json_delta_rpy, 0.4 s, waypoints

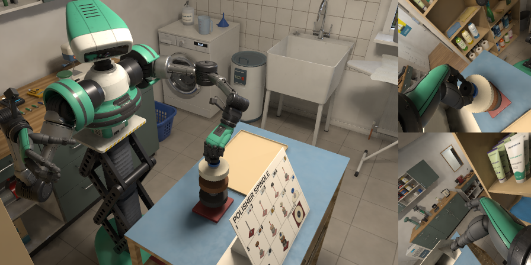R 342 -461 518, 81 49 -32, 51 -86 -3, 96, tips 15 -12 123, 21 106 124, 4 106 125, -13 107 122, -28 104 102. L 519 0 268, 0 0 -100, 21 98 0, 22, tips 17 -22 125, 15 -73 126, 7 -45 63, -10 -41 57, -22 -41 52. Base. Camera 1018 -836 1076, -45 68 -58, 84 55 -2

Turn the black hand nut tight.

{"right": {"position": {"x": 0.4, "y": 0.1, "z": 0.0}}, "left": {"position": {"x": 0.3, "y": -0.1, "z": 1.9}, "rotation": {"roll": -0.4, "pitch": 0.1, "yaw": -13.4}, "grip": 0.07, "thumb": {"thumb_x": -2.4, "thumb_y": -9.7, "thumb_z": -2.0}, "index": {"index_x": 1.5, "index_y": 13.1, "index_z": -2.6}, "middle": {"middle_x": 0.0, "middle_y": -0.1, "middle_z": -0.2}, "ring": {"ring_x": 0.1, "ring_y": -1.8, "ring_z": -1.3}, "little": {"little_x": 0.2, "little_y": -0.5, "little_z": -0.5}}, "base": {"forward": 0.2, "left": 0.0, "turn_left": 0.0}}
